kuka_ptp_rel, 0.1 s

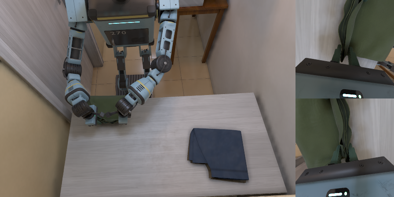R joints 66 19 -32 73 48 -102 -64, 570 -200 38, -4 21 -98, 100 0 -4, 22. L joints 87 -6 -69 45 67 -80 -43, 572 -62 38, -4 -21 -98, -100 0 4, 22. Torso joints 444. Base. Camera 1019 111 1153, -46 -1 -89, 5 100 -3

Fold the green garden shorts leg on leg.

R: PTP_REL {A1 0.34, A2 -0.12, A3 -0.27, A4 -0.54, A5 -0.53, A6 0.75, A7 -0.29}
R: GRIP(33.2)
L: PTP_REL {A1 0.46, A2 -0.78, A3 -0.11, A4 -1.55, A5 -0.20, A6 0.13, A7 -0.58}
L: GRIP(32.8)
